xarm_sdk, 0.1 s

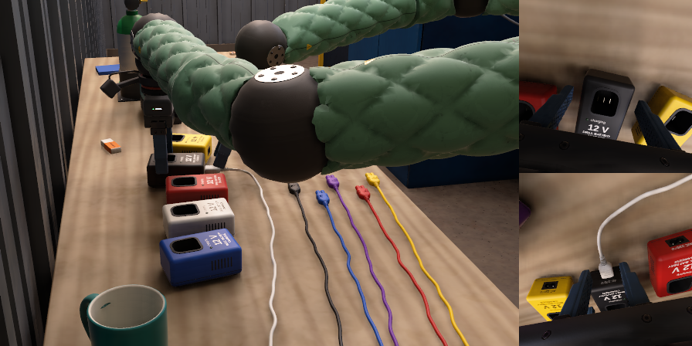R 882 178 48, 28 20 -94, -58 81 0, 38. L 965 235 48, 0 0 -100, 58 -82 0, 84. Camera 231 1052 479, 50 -77 -39, -84 -54 0
right.set_servo_cartesian([882.4, 177.7, 48.1, 180.0, 20.2, -144.3])
right.set_gripper_position(295)
left.set_servo_cartesian([964.6, 235.3, 48.0, -179.9, 0.2, 35.3])
left.set_gripper_position(652)

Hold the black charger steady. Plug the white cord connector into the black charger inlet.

right.set_servo_cartesian([866.0, 165.4, 75.8, 179.9, 20.2, -144.4])
left.set_servo_cartesian([966.4, 236.0, 78.5, -179.9, 0.1, 35.3])
